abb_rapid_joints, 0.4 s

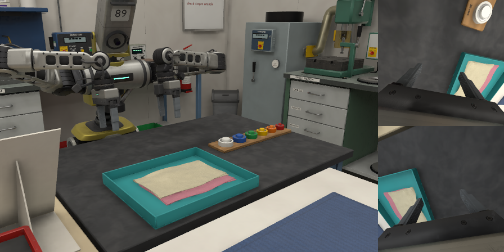R joints 125 50 -109 120 105 -84 -24, 389 -186 142, 15 0 -99, -99 0 -15, 90. L joints 101 26 -82 111 95 -98 -5, 390 54 142, 16 0 -99, 99 1 16, 90. Torso joints 290. Base. Camera 1395 -621 473, -76 58 -30, 61 80 0
T_ROB_R: MoveAbsJ [124.7,50.5,-108.7,120.0,105.1,-83.8,-24.0], vmax, fine, tool0;
T_ROB_R: g_MoveTo 90.0;
T_ROB_L: MoveAbsJ [101.2,26.3,-81.7,110.8,95.2,-97.8,-4.7], vmax, fine, tool0;
T_ROB_L: g_MoveTo 90.1;
Set_torso [289.9];
Set_base [0.0,0.0,0.0];

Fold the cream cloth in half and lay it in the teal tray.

Stop;
